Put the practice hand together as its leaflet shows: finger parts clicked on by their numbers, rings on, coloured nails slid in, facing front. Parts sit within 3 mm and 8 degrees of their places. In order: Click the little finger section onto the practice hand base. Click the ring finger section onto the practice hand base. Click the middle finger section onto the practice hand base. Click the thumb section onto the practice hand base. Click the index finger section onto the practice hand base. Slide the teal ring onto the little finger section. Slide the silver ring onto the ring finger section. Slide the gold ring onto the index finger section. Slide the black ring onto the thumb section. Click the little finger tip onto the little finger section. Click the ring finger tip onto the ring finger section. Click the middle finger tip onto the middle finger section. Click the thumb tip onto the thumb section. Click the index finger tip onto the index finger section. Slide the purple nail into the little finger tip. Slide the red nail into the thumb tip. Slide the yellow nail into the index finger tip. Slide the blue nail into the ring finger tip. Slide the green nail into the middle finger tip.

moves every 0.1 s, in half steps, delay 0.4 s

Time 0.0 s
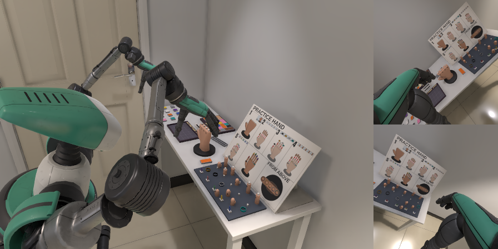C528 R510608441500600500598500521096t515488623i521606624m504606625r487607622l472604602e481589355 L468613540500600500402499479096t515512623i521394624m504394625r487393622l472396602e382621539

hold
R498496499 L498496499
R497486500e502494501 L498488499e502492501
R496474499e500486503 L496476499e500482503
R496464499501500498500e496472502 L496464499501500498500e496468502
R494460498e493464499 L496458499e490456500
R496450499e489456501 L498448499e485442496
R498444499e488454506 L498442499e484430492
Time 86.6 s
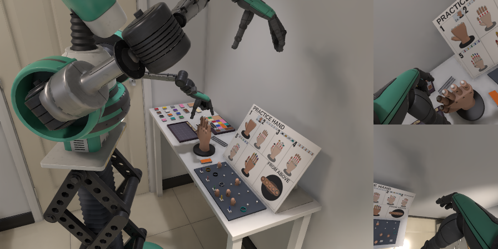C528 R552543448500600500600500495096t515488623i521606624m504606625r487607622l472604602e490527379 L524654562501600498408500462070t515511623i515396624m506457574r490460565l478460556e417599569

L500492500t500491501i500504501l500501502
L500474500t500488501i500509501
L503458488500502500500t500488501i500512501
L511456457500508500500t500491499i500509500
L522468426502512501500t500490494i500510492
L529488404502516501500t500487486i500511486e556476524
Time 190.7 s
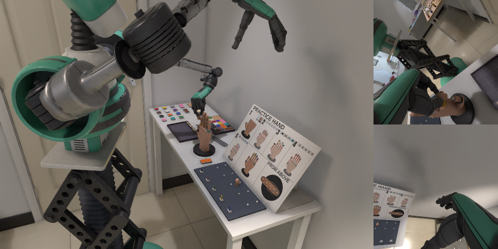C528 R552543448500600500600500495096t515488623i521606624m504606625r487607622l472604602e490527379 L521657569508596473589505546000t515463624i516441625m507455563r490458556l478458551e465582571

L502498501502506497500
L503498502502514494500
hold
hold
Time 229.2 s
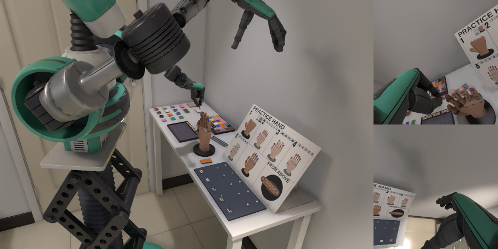C528 R552543448500600500600500495096t515488623i521606624m504606625r487607622l472604602e490527379 L520640564516598509418518446000t515462624i517450625m506455562r490458556l478458551e422557577

L499518497
hold
hold
hold
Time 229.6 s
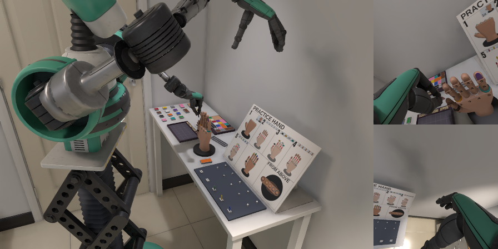C528 R552543448500600500600500495096t515488623i521606624m504606625r487607622l472604602e490527379 L519655569516598509419519445000t516462624i517450625m506455562r490458556l478458551e428561579

L500506500502506501500
L498512499503512502500
L499514502
L502510501
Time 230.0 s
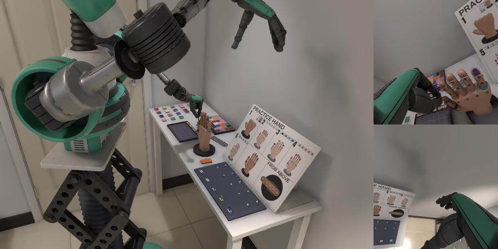C528 R552543448500600500600500495096t515488623i521606624m504606625r487607622l472604602e490527379 L519657568517598510419519445000t516462624i517450625m506455562r490457556l478458551e429562579

L503508502
L502506501
L502506501
L502508501
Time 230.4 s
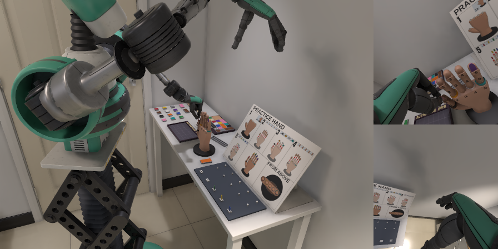C528 R552543448500600500600500495096t515488623i521606624m504606625r487607622l472604602e490527379 L519659568516598510416519449000t516462624i517450625m506455562r490457556l478458551e430562579

L504506500
L504504500
hold
hold
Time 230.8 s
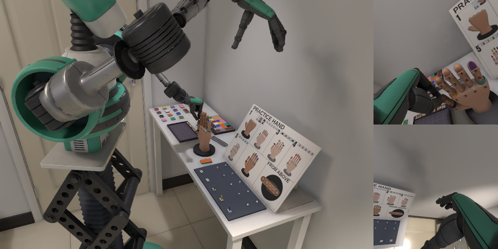C528 R552543448500600500600500495096t515488623i521606624m504606625r487607622l472604602e490527379 L519661569516598510416519449000t516462624i517450625m506455562r490457556l478458551e431563579

L502500501
hold
hold
Lt502491497i500502499
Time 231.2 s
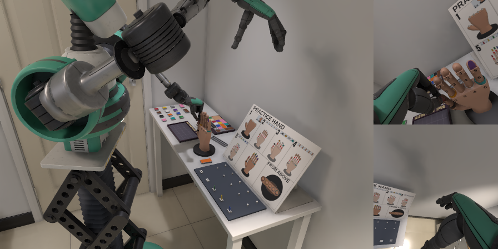C528 R552543448500600500600500495096t515488623i521606624m504606625r487607622l472604602e490527379 L520662569516598510416519450000t516462624i517450625m506455562r490457556l478458551e432563579

Lt501496499i500501500
Lt500501500i500499500
Lt500501500
Lt500502500i500498501
